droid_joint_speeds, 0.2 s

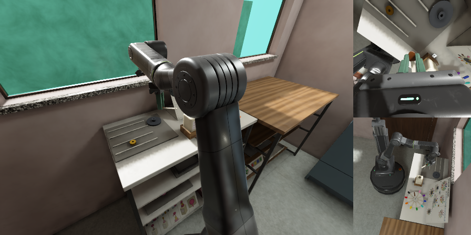R joints -74 33 49 1 105 -46, 268 493 183, -5 -10 -99, 87 49 -10, 17. Torso joints 195. Base. Head 42 34. Camera -104 62 496, 62 56 -55, 67 -74 0

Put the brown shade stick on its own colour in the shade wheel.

[0.56, -0.10, 0.08, -0.07, -0.02, -1.43, 1.00, 0.000, 0.000, 0.000, 0.00, 0.00, 0.00]
